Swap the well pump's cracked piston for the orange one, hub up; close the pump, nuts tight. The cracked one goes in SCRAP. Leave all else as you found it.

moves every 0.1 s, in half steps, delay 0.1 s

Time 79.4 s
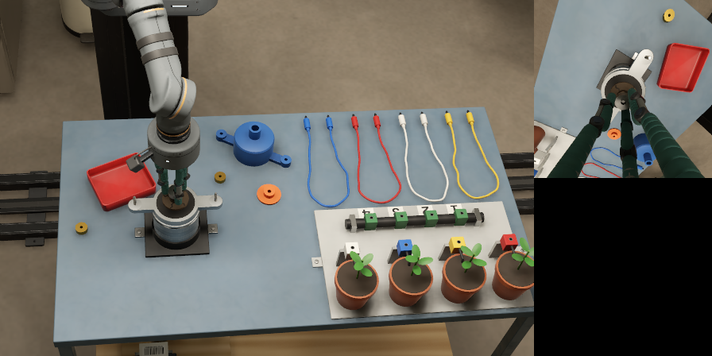C554 R475864507500600500402500518027e453765556

R500500500500500500513
hold
hold
hold
hold
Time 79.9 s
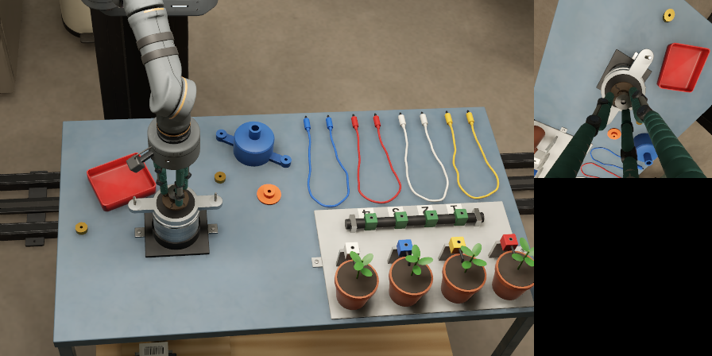C554 R475864507500600500402500518038e453765556

hold
R500500500500508500500
R500500500500550500500
R500500500500594500500
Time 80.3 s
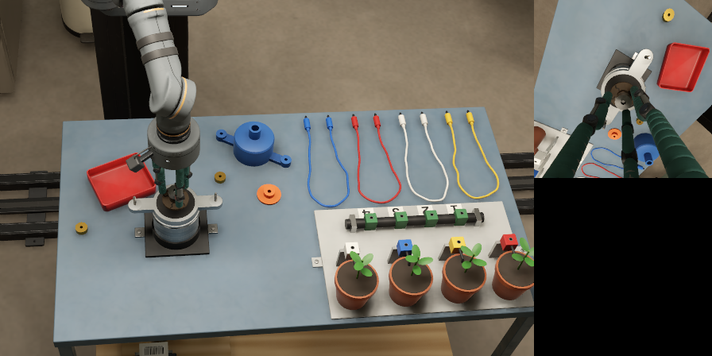C554 R475864507500600500402500520040e453765556

R500500500500616500500e498502500
R502500500500620500500
R500500500500622500500
R500500500500620498500
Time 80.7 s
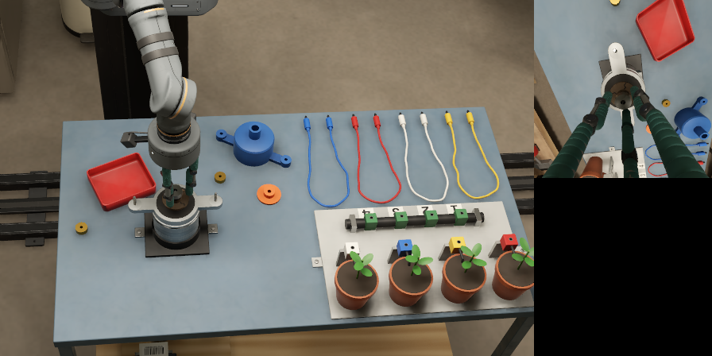C554 R475864507500600500445500584040e453765556

R500500500500622498500
R500500500500620500500
R500500500500620500500
R500500500500620500500
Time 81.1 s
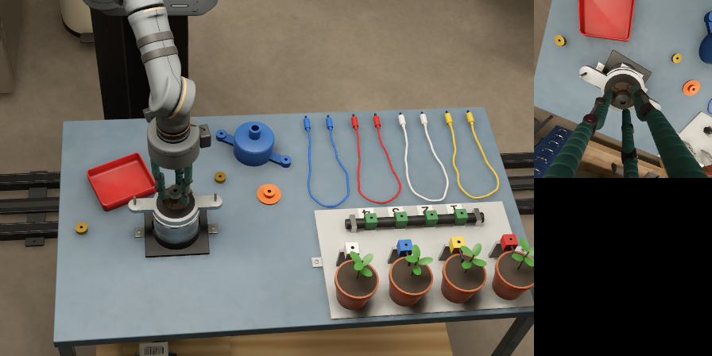C554 R475864507500600500520500598040e454764556

R500500500500620498500
R500500500500620498500
R500500500502620500500e498504500
R500500500502620500500
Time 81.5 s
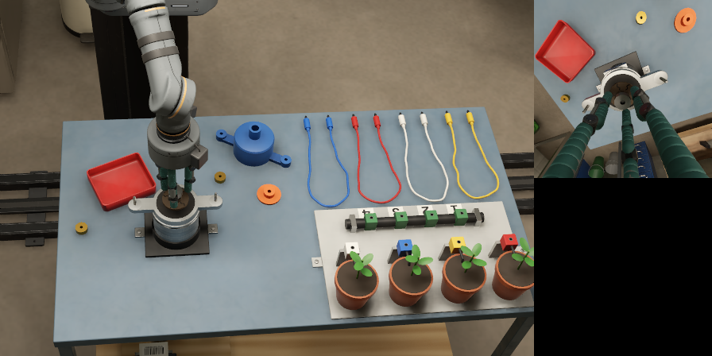C554 R475864507500600500594500535040e454763556

R500500500500620500500
R500500500500620500500
R500500500500620500500
R500500500500620500500
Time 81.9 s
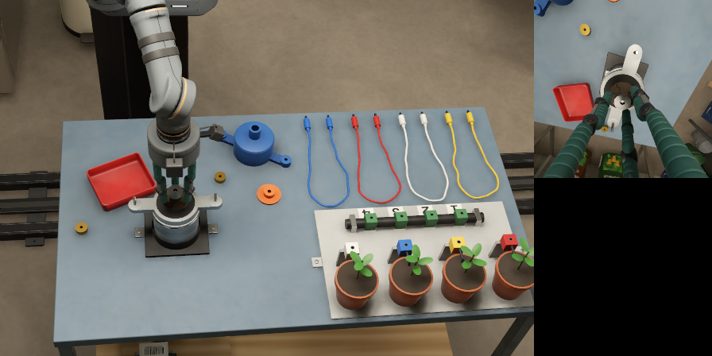C554 R475864507500600500591500458040e455764555

R500500500500620500500
R500500500500612500481
R500500500500570500500
R500500500498524500500
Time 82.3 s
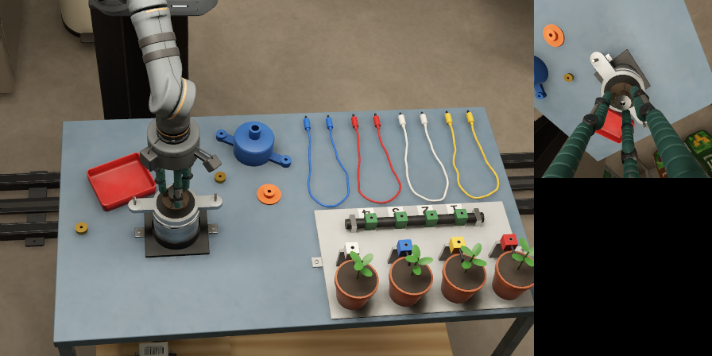C554 R475864507500600500515500401039e456763555

hold
hold
R502500500500500500500
R502498500500500500491
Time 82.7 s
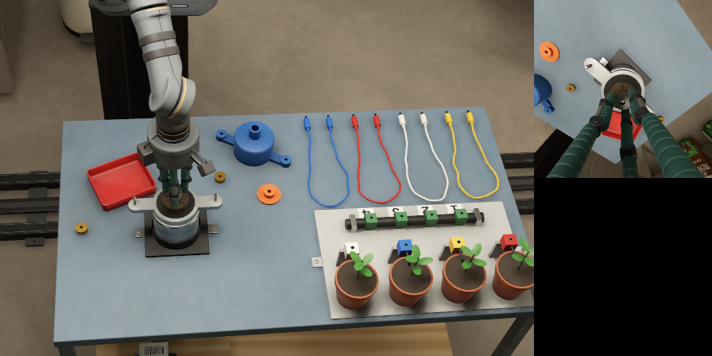C554 R475864507500600500504500400028e456762556

hold
R502498500500492500500
R502498500500450500500
R502498500500404500500
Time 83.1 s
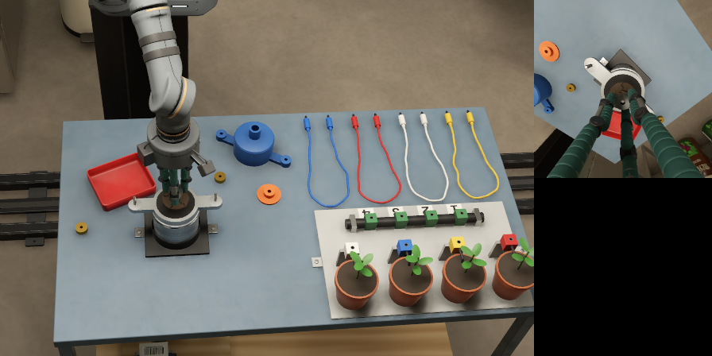C554 R475864507500600500506500400027e456762556

R502498500500382500500
R502498500500380500500
R502498500500380500500
R502498500500378500500
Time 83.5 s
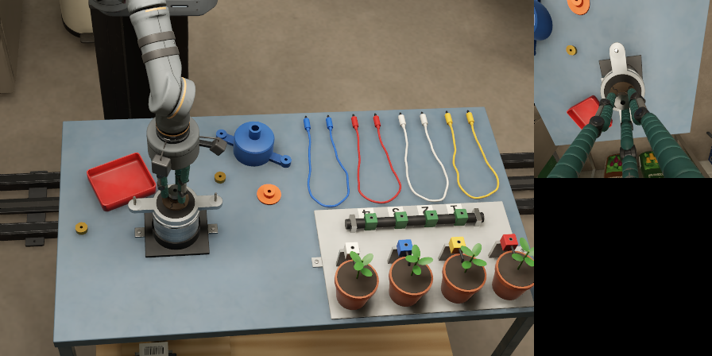C554 R475864507500600500575500433027e455763556

R502498500500378500500
R502498500498380500500
R500498500498380500500
R500498500498380500500
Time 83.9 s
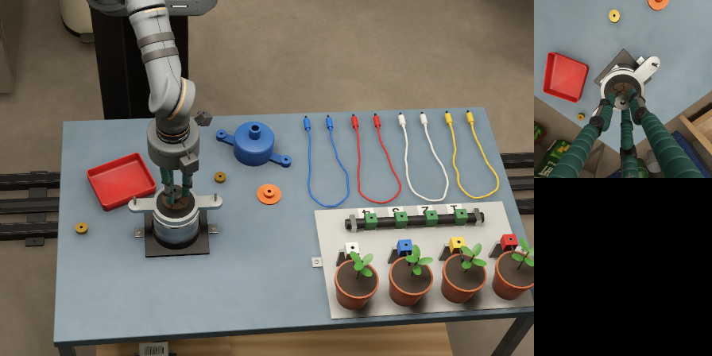C554 R475864507500600500598500517027e455763556

R500498500498380500500e494508499
R500498500498380500500
R500498500498378500500
R500498500498380500500
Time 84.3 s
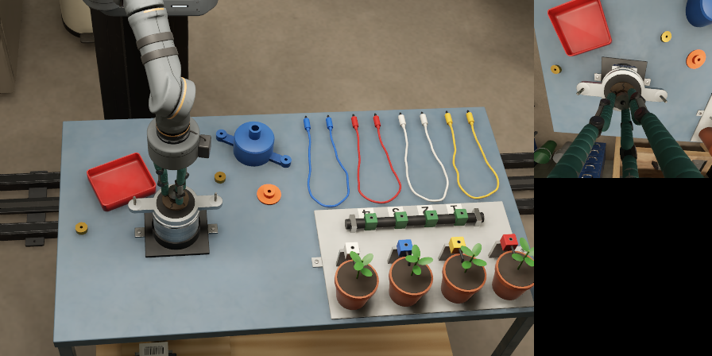C554 R475864507500600500548500588027e454765556

R500498500498380500500
R500498500498380500500
R500498498498380500500
R500498498498378500500
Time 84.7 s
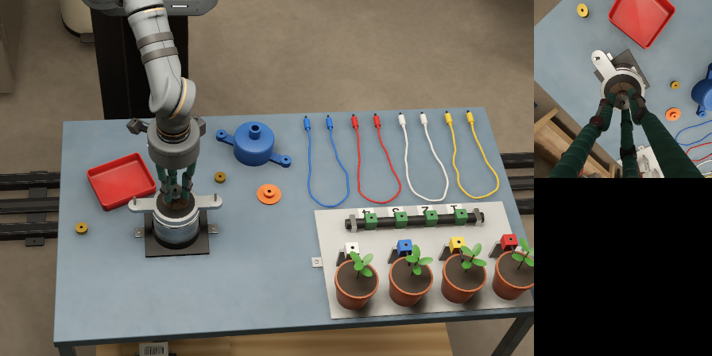C554 R475864507500600500461500592027e453765556

R500498498498378500500
R500498498498386500500
R500498498498430500500
R502498498498474500500
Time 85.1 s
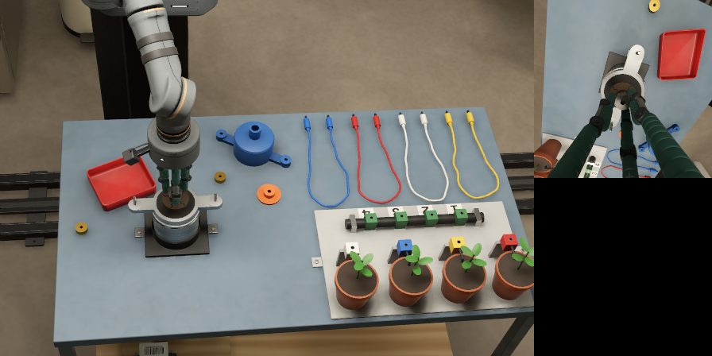C554 R475864507500600501404500529027e453765556

hold
hold
R502498498498500500513
hold
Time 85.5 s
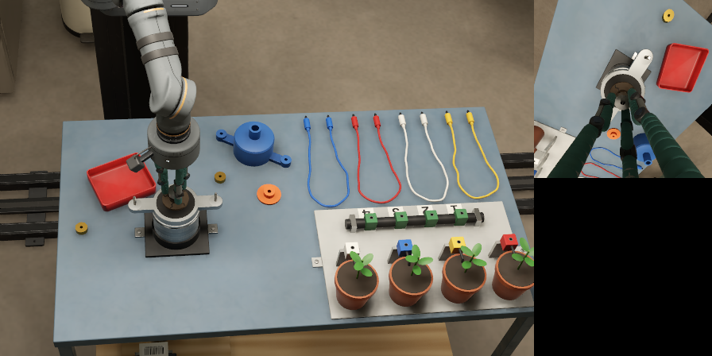C554 R475864507500600501402500518027e453765556

hold
R500502500500502500500
R498502500500510500500
R498500500500546498500
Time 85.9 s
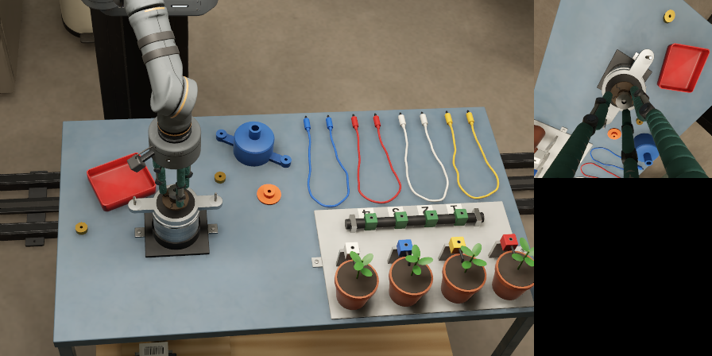C554 R475863507500600500402500518040e453765556

R498500502500586498500
R500500502500606500500
R502500500502608500500e500504500
R502500500502608500500
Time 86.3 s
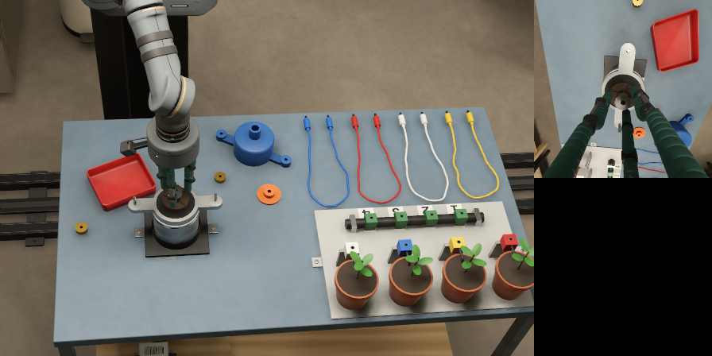C554 R475863507500600499424500566040e453764556

R498500500500610500500
R500500500500610500500
R500500500500608498500
R500500500500610500500
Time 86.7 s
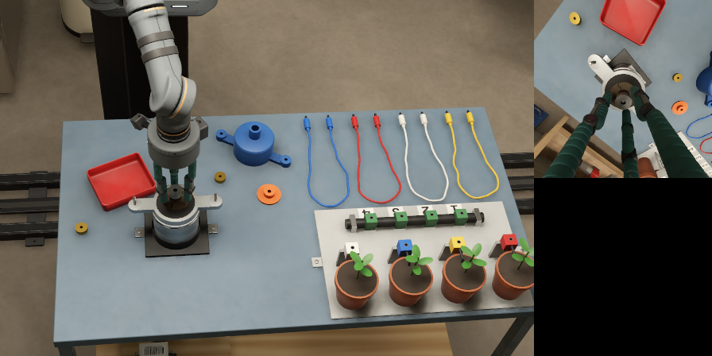C554 R475863507500600500486500599040e454765556

R500500500500608500500
R500500500500608500500
R500500500500608498500e496502499
R500500500500610498500
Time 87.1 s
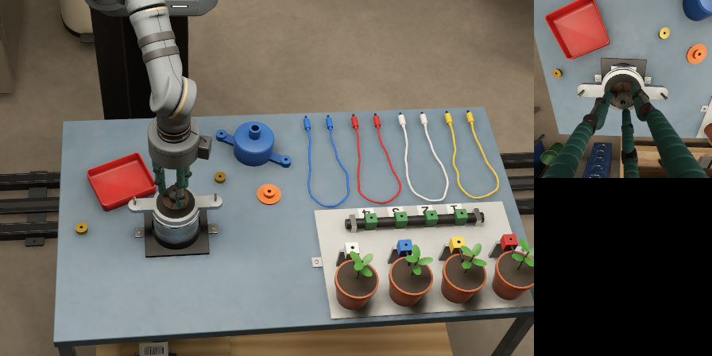C554 R475863507499600500570500571040e454764556

R498500500500610498500
R500500502500608500500
R502500500500608500500
R500500500500610500500
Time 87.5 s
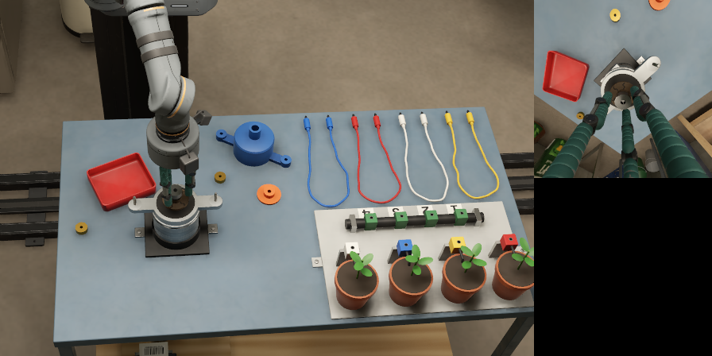C554 R474863507500600500600500508040e454764556

R498500500500610500500
R500500500500610498500
R502500500500608498500
R500500500500608500500
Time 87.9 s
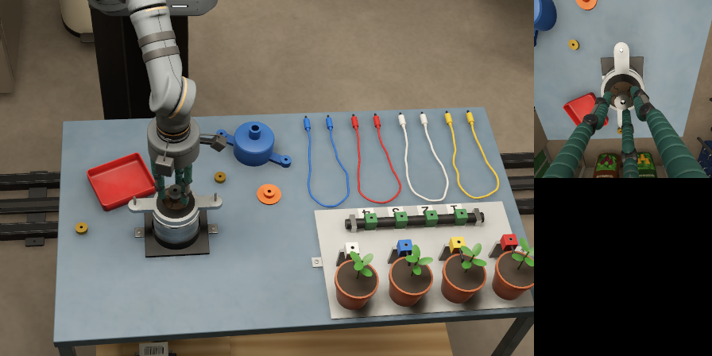C554 R475863507500600500566500425040e455763556

R500500500500602500481
R500500500500564500500
R500500500500524500500
hold
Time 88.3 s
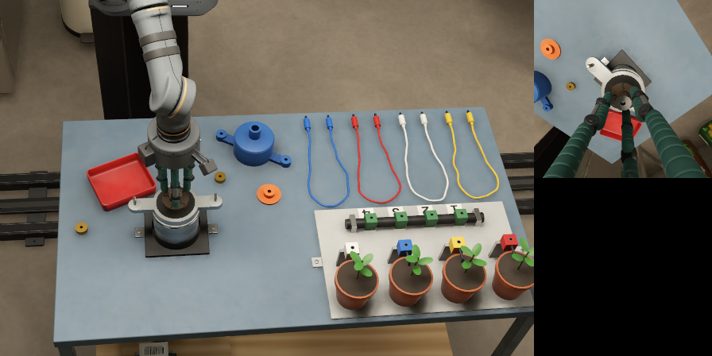C554 R475863507500600500505500400035e456762556

hold
hold
hold
R500500500500500500492
